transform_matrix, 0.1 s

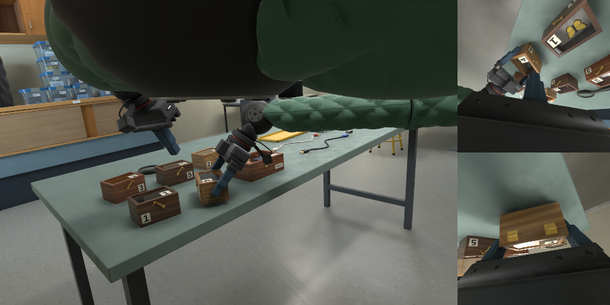R 1054 274 39, 25 60 -76, -93 38 0, 100. L 1045 371 156, 13 -46 -88, 89 45 -10, 0. Camera 423 628 298, 81 -53 -24, -57 -82 -9
right matrix: -0.285 -0.926 0.246 1.054 -0.708 0.377 0.598 0.274 -0.646 -0.004 -0.763 0.039; gripper: 0.100
left matrix: -0.443 0.886 0.134 1.045 0.763 0.452 -0.462 0.371 -0.470 -0.102 -0.877 0.156; gripper: 0.000

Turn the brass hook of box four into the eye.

right matrix: -0.316 -0.909 0.270 1.059 -0.696 0.416 0.586 0.275 -0.645 -0.003 -0.764 0.036; gripper: 0.092
left matrix: -0.443 0.887 0.134 1.045 0.763 0.451 -0.462 0.371 -0.470 -0.102 -0.877 0.156
